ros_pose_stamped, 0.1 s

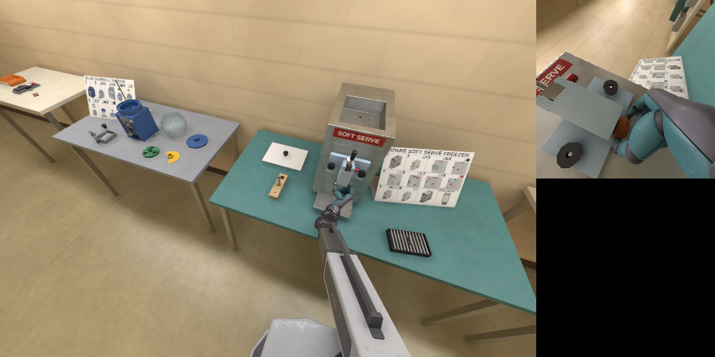R 761 109 208, 86 39 32, 41 -91 -1, 15, tips 16 24 121, 16 75 123, 7 32 76, -8 29 68, -16 30 60. Base. Head 21 48. Camera 26 199 961, 62 24 -75, 36 -93 0
pose: {position: {x: 0.7608, y: 0.1089, z: 0.2079}, orientation: {x: -0.569, y: -0.120, z: -0.795, w: 0.173}}
gripper: {position: 0.0147}
thumb: {thumb_x: 0.0161, thumb_y: 0.0237, thumb_z: 0.1214}
index: {index_x: 0.0157, index_y: 0.0746, index_z: 0.1230}
middle: {middle_x: 0.0066, middle_y: 0.0322, middle_z: 0.0759}
ring: {ring_x: -0.0077, ring_y: 0.0289, ring_z: 0.0684}
little: {little_x: -0.0165, little_y: 0.0301, little_z: 0.0596}
base: {forward: 0.0000, left: 0.0000, turn_left: 0.000}
head: {pan: 0.370, tilt: 0.846}

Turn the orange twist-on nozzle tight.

pose: {position: {x: 0.7616, y: 0.1072, z: 0.2091}, orientation: {x: -0.561, y: -0.163, z: -0.778, w: 0.231}}
gripper: {position: 0.0003}
thumb: {thumb_x: 0.0161, thumb_y: 0.0337, thumb_z: 0.1194}
index: {index_x: 0.0167, index_y: 0.0626, index_z: 0.1220}
middle: {middle_x: 0.0066, middle_y: 0.0316, middle_z: 0.0732}
ring: {ring_x: -0.0077, ring_y: 0.0282, ring_z: 0.0656}
little: {little_x: -0.0158, little_y: 0.0303, little_z: 0.0592}
base: {forward: 0.0000, left: 0.0001, turn_left: 0.000}
